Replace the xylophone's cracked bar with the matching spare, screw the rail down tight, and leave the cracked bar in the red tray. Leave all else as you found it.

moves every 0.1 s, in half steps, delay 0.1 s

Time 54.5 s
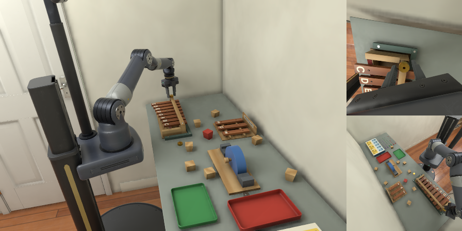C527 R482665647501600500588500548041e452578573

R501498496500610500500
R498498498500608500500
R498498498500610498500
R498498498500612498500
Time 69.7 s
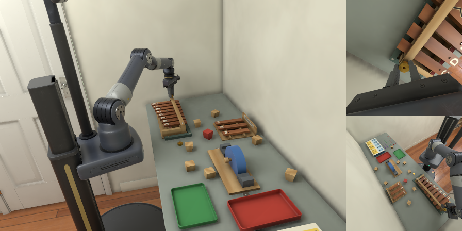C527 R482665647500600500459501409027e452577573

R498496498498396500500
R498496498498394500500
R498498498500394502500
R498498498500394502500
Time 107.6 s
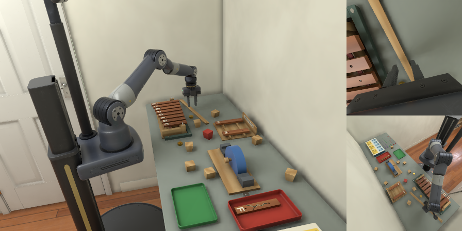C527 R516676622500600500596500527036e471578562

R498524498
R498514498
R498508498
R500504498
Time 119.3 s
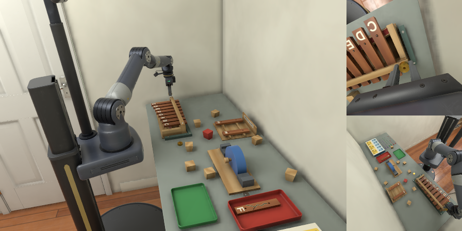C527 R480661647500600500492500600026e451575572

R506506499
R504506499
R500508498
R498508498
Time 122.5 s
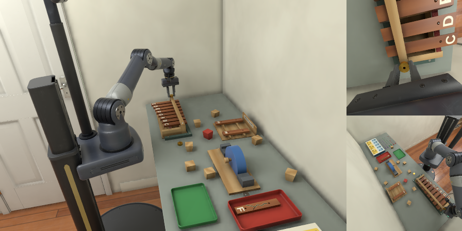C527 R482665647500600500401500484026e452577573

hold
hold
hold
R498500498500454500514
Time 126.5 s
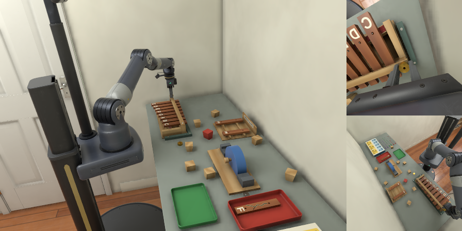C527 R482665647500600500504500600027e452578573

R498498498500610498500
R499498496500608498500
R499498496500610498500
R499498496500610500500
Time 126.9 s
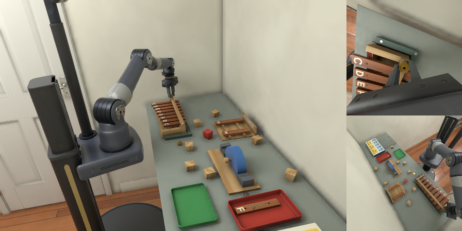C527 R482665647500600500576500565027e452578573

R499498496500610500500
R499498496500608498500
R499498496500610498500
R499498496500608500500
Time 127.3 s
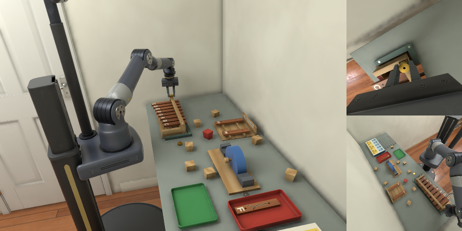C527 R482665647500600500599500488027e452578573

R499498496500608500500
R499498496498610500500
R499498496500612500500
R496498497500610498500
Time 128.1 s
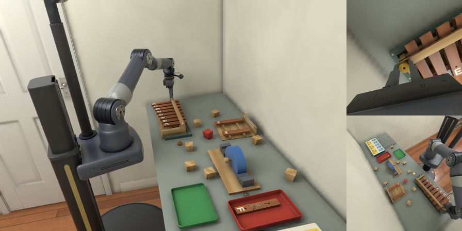C527 R482665647500600500481500402027e452577573

R498498498500608500500
R498498498500610500500
R498498498500608498500
R498498498500608498500
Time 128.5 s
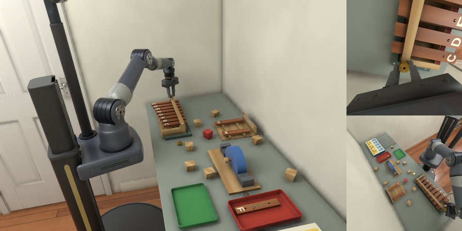C527 R482665647500600500415500448027e452578573

R498498498500604498500
R498498498500564498500
hold
hold
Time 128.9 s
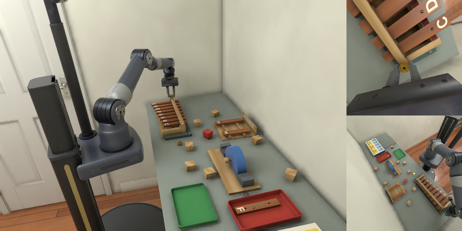C527 R482665647500600500401500513027e452578573

R498498498500500500500
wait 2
R498498498500454500513
R498498498500408500500
R498498498500392500500
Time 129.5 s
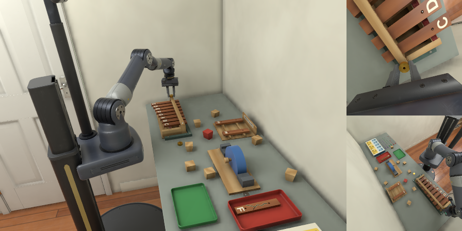C527 R482665647500600500400500500028e452578573

R500498498500390500500
R500498498500390502500
R500498498500388502500
R500498498500392500500
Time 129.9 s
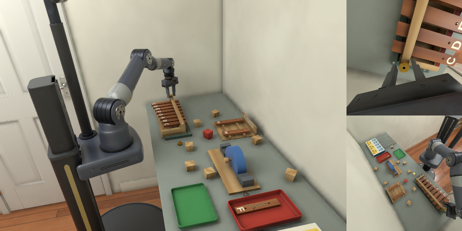C527 R482665647500600500432500427040e452578573

R498498498500392500500
R498498498500392502500
R498498498500390502500
R500498498500390500500
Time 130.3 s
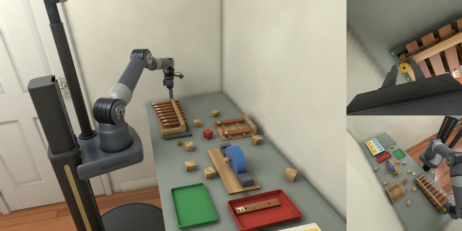C527 R482665647500600500508500400040e452578573

R498496498500388500500
R498496498500392502500
R498498498500390502500
R501500496500392500500
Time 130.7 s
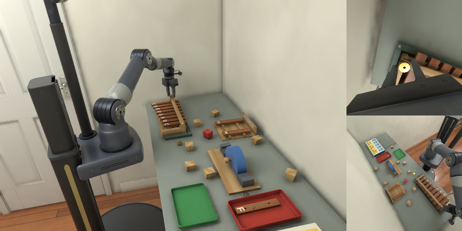C527 R482665647500600500579500439040e452578573

R501498496500390500500
R498496498500392502500
R498498498500390502500
R498498498500392500500
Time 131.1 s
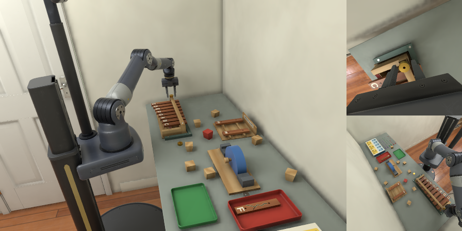C527 R482665647500600500599500517040e452578573

R500498498502388500500
R498498498500388500500
R500498498500390500500
R498498498500390502500
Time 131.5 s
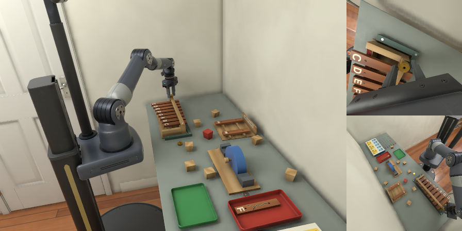C527 R482665647500600500555500584040e452578573

R498498498500392502500
R498498498500388500500
R500498498500390500500
R500496498500392500500
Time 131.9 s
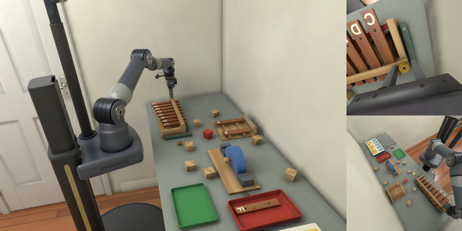C527 R482665647500600500475500597040e452578573

R498498498500398500479
R498498498502438500500
R500498498502486500500
R500498498500544500500
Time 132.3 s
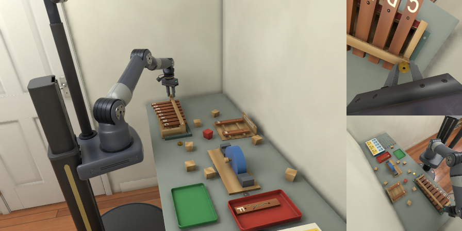C527 R482665647500600500420500560028e452577573

R500498498500588500500
R500498498500606500500
R500498498500608498500
R500498498500610498500
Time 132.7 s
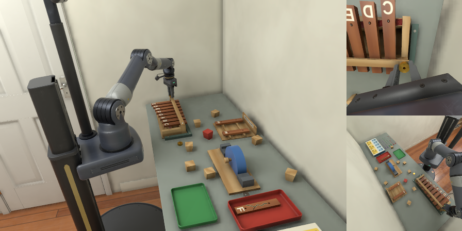C527 R482665647500600500461500592027e452578573

R500498498500612498500
R500498498500608498500
R500498498500608498500
R500498498500610500500
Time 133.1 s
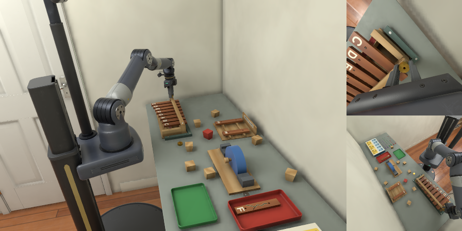C527 R482665647500600500542500591027e452578573

R500498498500610498500
R500498498500608498500
R498498498500612498500
R498498498500608498500
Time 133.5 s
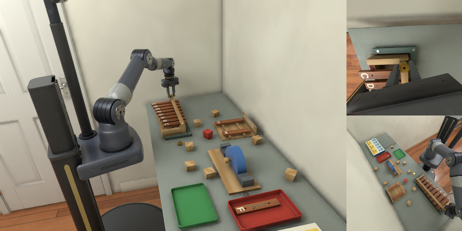C527 R482665647500600500595500531027e452578573

R498498498500608498500
R498498498500610498500
R498498498500610498500
R498498498500612498500
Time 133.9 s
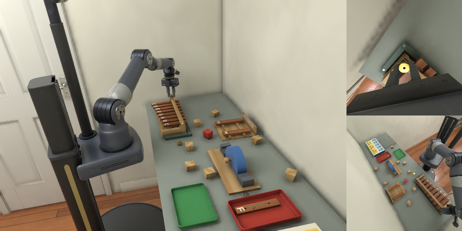C527 R482665647500600500588500452027e452578573

R498498498500610498500
R498498498500610498500
R498498498500610498500
R498498498500608500500
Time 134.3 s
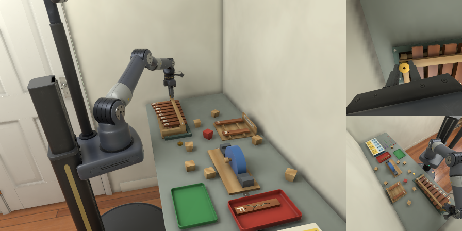C527 R482665647500600500523500403027e452578573

R498498498500610500500
R498498498500612500500
R498498498500608500500
R498498498500610498500
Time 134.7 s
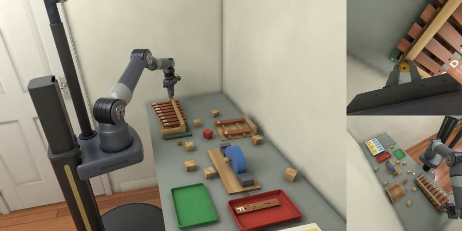C527 R482665647500600500444500417027e452578573

R498498498500612498500
R498498498500612500500
R498498498500604500500
R498498498500564498500
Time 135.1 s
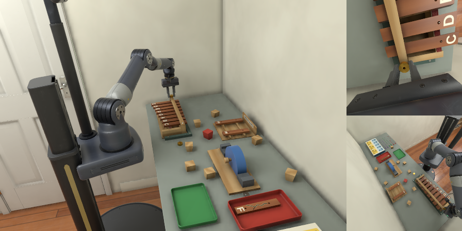C527 R482665647500600500401500485027e452578573

R498498498500522498500
R498496498500504500500
hold
hold
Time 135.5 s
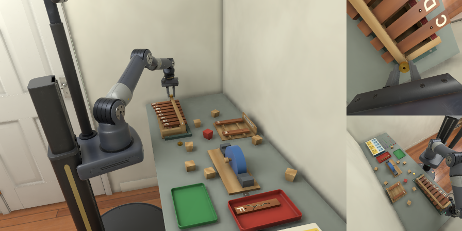C527 R482665647500600500401500514027e452578573

R500496498500454500513
R500496498500408500500
R498496498500392500500
R498498498500392500500
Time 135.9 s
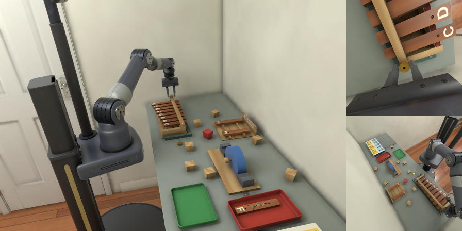C527 R482665647500600500402500480037e452578573

R498500498500390500500
R500500498500390502500
R500498498500388502500
R500498498500392500500
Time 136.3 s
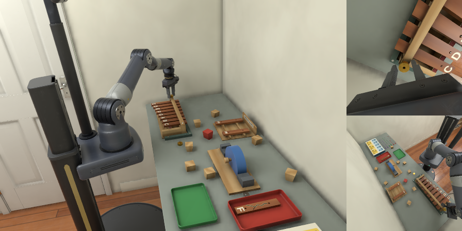C527 R482665647500600500449500414040e452578573

R498498498500392500500
R498498498500392500500
R498498498500388502500
R498496498500392502500
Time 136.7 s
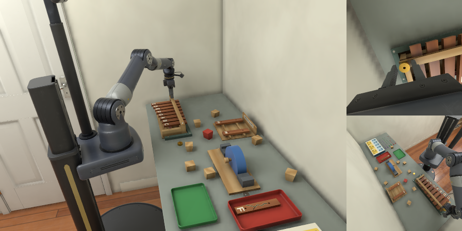C527 R482665647500600500529500404040e452578573

R501498496500390500500
R501498496500390500500
R498498498500390500500
R498498498500388500500
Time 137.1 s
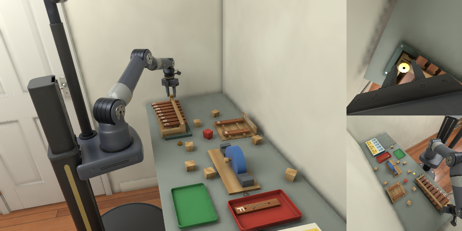C527 R482665647500600500589500455040e452578573

R498498498500390500500
R498498498500392502500
R498498498500390502500
R500498498500390500500
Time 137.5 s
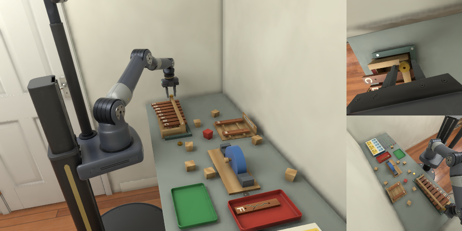C527 R482665647500600500593500536040e452578573

R500496498500392500500
R498496498500390500500
R498498498500390500500
R498498498500392500500
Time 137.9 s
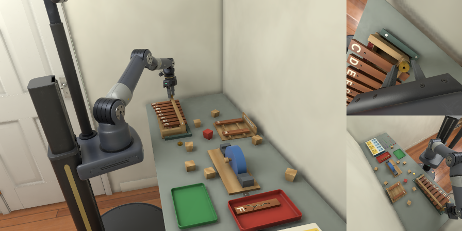C527 R482665647500600500536500593040e452578573

R500498498500388502500
R500498498500390502500
R498498498500392500500
R498498498502398500479
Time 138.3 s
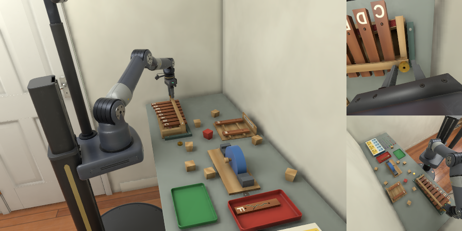C527 R482665647500600500456500590040e452578573

R498498498502438500500
R500498498500486500500
R498498498500542500500
R498498498500588500500
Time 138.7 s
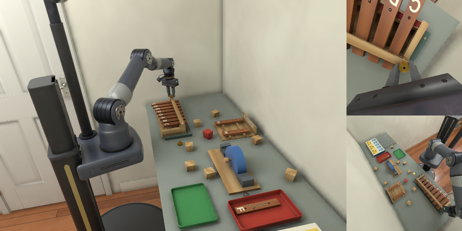C527 R482665647500600500420500560028e452578573

R500498498500606500500
R500498498500612498500
R500498498500612498500
R498498498500608498500
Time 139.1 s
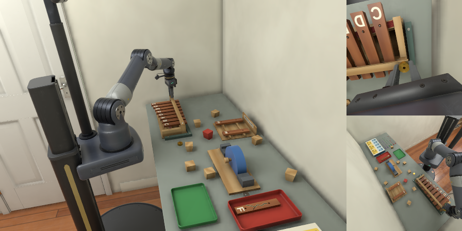C527 R482665647500600500481500598027e452578573

R498498498500608498500
R498498498500610500500
R498498498500612500500
R498498498500610500500
